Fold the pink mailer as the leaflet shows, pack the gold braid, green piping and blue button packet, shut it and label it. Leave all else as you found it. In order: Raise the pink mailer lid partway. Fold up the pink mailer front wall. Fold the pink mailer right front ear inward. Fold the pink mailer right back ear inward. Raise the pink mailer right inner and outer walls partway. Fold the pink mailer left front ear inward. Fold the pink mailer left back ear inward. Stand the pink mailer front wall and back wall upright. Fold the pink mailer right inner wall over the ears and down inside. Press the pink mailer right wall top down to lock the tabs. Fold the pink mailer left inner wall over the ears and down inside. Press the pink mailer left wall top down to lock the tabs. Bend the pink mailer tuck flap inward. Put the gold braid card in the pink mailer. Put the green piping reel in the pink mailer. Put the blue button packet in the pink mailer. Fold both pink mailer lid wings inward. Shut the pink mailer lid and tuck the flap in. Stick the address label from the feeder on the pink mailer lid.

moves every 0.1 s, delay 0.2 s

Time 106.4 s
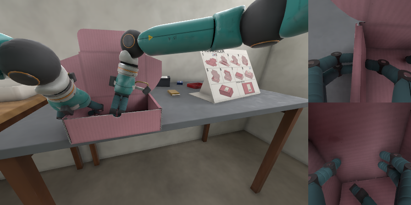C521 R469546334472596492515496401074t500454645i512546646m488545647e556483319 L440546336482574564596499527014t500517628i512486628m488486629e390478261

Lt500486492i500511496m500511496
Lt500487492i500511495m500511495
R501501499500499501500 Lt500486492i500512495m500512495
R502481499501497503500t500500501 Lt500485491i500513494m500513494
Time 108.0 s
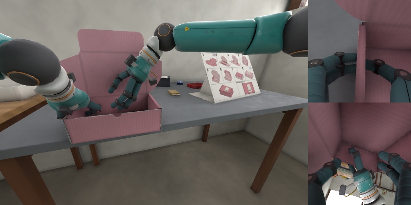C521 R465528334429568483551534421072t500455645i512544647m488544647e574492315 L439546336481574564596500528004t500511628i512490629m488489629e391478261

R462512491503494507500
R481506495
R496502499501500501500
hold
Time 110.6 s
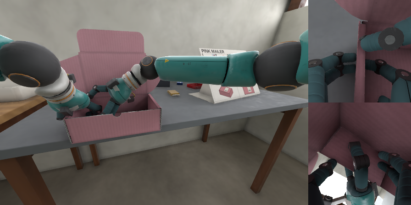C521 R449538330418554480551553432081t500446644i512544647m488544647e565504312 L439546336482574564596500528009t500513628i512487630m488487630e390478261

R503520502t500521501 Lt500502500
Rt500522500 Lt500502501i500499501m500499501
R504521502t500523500
Rt500524500
R505522502t500525499
Rt500526499
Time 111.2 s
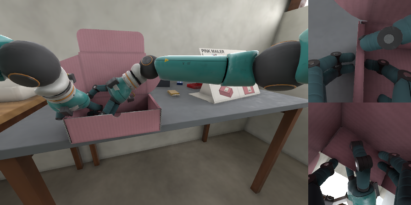C521 R449537330418553480551553432078t500449645i512544647m488544647e565504312 L439546336482574564596500528017t500517629i512484631m488484631e390478261

R505524501t500526499
Rt500527498
Rt500528498
Rt500529497
Rt500530497
Rt500531497
hold
R506524500t500532496
hold
Rt500533495
hold
Rt500534495
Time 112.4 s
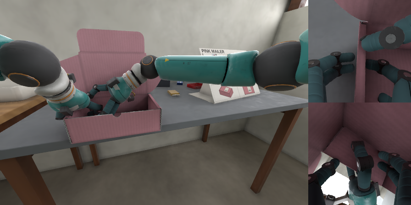C521 R449537331418553480550553432076t500451646i512544647m488544647e565504312 L439546336482574564596500528017t500518629i512484631m488484631e391478261

hold
R504520499t500531496i500503500m500503500 L499501503t500508501i500492500m500492500
R501511499 L499501505500501500500t500509501i500491500m500491500
R498502498494501493500t500529496 L499501505
R497496497t500525496 L499500503t500503500
R504493497496500495500t500520496
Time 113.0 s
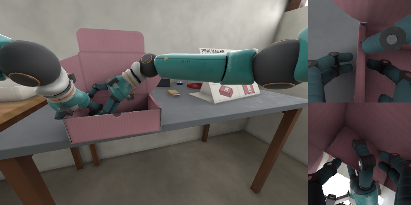C521 R448535331418554480551551431071t500458646i512546647m488546647e564502313 L439546337482574564596500527030t500524630i512477631m488477631e391478261

R515492501t500508498
R523492506497503495500t500482503
R527496507495509489500t500475504
R527496507494513484500t500477502 L501491494
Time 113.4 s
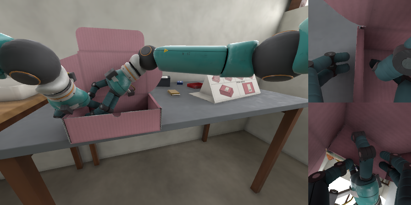C521 R452532331421558479553546429051t500479642i512547647m488547647e568498314 L439546337482574565596500527034t500526630i512475631m488475631e391477261

R527497506493514483500t500487500 L504472484
R524499506493514483500t500494500 L505457478499500499500e490472493
R520501505494514483500t500497500 L503453476497498496500e489468490
R514504502494514483500 L498457480494494491500e487470486
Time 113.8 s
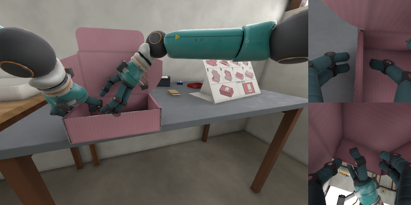C521 R463531334431571486548531418075t500455645i512547647m488547647e573489316 L440540334482574565596500527034t500526630i512475631m488475631e389474260

R507507500493514483500 L492464486490491484500
R502511499493514482500 L489472491487489480500
R498511499494515482500 L487476495487488479500
R497518498494514484500 L488478496487488479500
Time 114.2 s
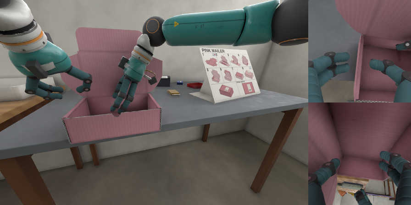C521 R470533336451587492533510406078t500452645i512547647m488547647e568480319 L439520325490583555592486537034t500526630i512475631m488475631e382460251

R497528498495511487500 L488479496487488479500
R499530498497507490500 L487480496487488479500
R499522499 L487481496487488479500
R500514500500501499500 L489480498487488479500t500498500i500502500m500502500
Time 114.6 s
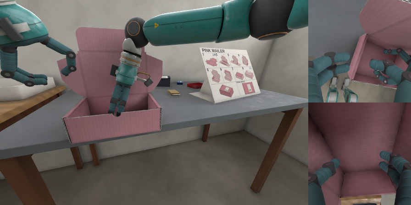C521 R469542335470595492516497401078t500452645i512547647m488547647e557480319 L434510323509592539576468557034t500526630i512475631m488475631e378456244

R500510500 L491479501487488479500
R500509499 L494480505487488479500
L496481510487488479500
L498480513487488479500
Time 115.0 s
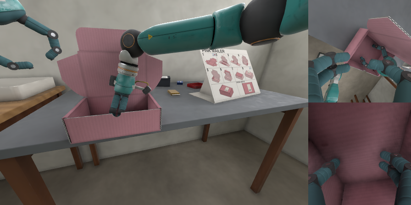C521 R469546335472596493514496401078t500452645i512547646m488547647e556482319 L430502322530591528555460573032t500525630i512476631m488476631e376456241

L500480516487488479500
R501509499 L501480517487488479500
Ri500499502 L501480517487488479500
L501481517487488480500
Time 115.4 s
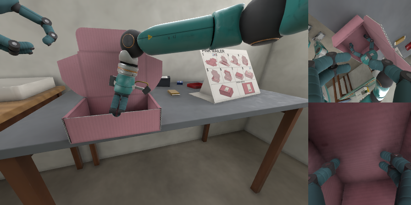C521 R469546335472596493514496401078t500452645i512547646m488547647e556482319 L430492327557580518524463590030t500524630i512477631m488477631e379458247

L502482518488488480500
L502485520488488479500
L503490523488488479500
L504494525487488479500
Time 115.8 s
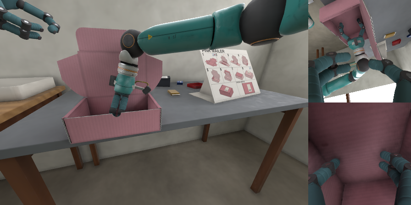C521 R469546335472596492514496401078t500452645i512547646m488547647e556482319 L431484334574565517500475597030t500524630i512477631m488477631e382460251

Rt500500501 L505498528487488479500
L504502523490490484500
L502502512496495492500
hold
